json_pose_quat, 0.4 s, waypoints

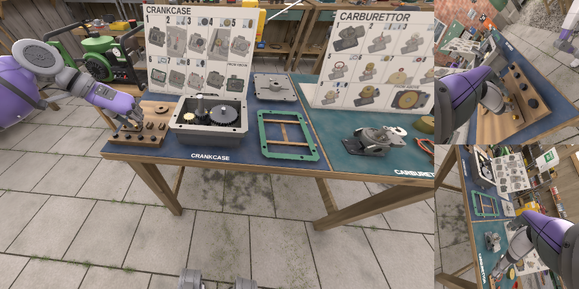R 348 -386 242, 27 -32 -91, 76 65 0, 96, tips 15 -12 123, 21 106 124, 4 106 125, -13 107 122. L 496 319 29, 20 -1 -98, -4 100 -2, 9, tips 15 -30 125, 16 -63 125, 6 -43 74, -10 -40 66. Base. Camera 186 10 352, 63 8 -77, 13 -99 0
{"right": {"position": [0.348, -0.386, 0.242], "rotation": [0.197, 0.411, 0.885, -0.091], "gripper": 0.096, "thumb": [0.015, -0.012, 0.123], "index": [0.021, 0.106, 0.124], "middle": [0.004, 0.106, 0.125], "ring": [-0.013, 0.107, 0.122]}, "left": {"position": [0.496, 0.319, 0.029], "rotation": [0.103, -0.023, 0.994, -0.006], "gripper": 0.009, "thumb": [0.015, -0.030, 0.125], "index": [0.016, -0.063, 0.125], "middle": [0.006, -0.043, 0.074], "ring": [-0.010, -0.040, 0.066]}, "base": [0.000, 0.000, 0.000]}

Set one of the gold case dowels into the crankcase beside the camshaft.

{"left": {"position": [0.496, 0.318, 0.027], "gripper": 0.002, "thumb": [0.015, -0.036, 0.125], "index": [0.016, -0.061, 0.126], "middle": [0.006, -0.043, 0.073], "ring": [-0.011, -0.040, 0.066]}}
